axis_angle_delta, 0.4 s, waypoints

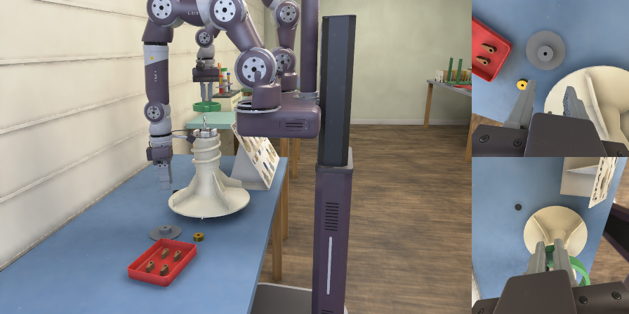R 317 -100 365, 2 -1 -100, -94 -34 -2, 13. L 340 224 163, -2 -1 -100, 35 -94 0, 42. Base. Camera -159 1135 548, 28 -92 -29, -96 -28 -4

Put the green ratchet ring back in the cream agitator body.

right position: -3.2 6.4 -0.8; rotation: 0.08 0.05 -1.00 15.1; gripper: 0.0
left position: 0.7 2.0 -8.6; rotation: 0.04 -0.10 0.99 8.2
base: 0.0 0.0 0.0
